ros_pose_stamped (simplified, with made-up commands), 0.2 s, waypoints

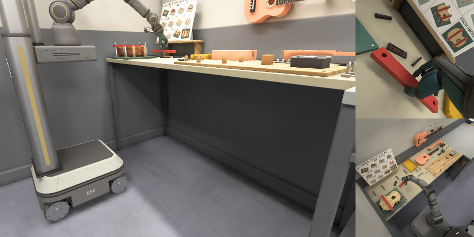R 636 -79 856, 0 0 -100, 99 17 0, 13, tips 14 22 104, 14 56 105, 6 37 53. Base. Camera -229 -1298 877, 59 74 -32, 78 -63 -1
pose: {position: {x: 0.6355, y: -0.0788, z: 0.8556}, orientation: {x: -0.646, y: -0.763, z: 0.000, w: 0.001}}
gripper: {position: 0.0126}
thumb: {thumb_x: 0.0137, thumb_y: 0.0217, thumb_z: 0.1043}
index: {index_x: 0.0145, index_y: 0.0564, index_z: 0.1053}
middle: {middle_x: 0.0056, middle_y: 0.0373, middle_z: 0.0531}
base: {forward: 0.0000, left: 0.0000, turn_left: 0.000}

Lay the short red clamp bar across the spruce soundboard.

pose: {position: {x: 0.6097, y: -0.0278, z: 0.8913}, orientation: {x: -0.492, y: -0.870, z: -0.003, w: 0.003}}
gripper: {position: 0.0000}
thumb: {thumb_x: 0.0160, thumb_y: 0.0415, thumb_z: 0.0983}
index: {index_x: 0.0161, index_y: 0.0374, index_z: 0.0989}
middle: {middle_x: 0.0056, middle_y: 0.0368, middle_z: 0.0533}
base: {forward: 0.0000, left: 0.0002, turn_left: 0.000}
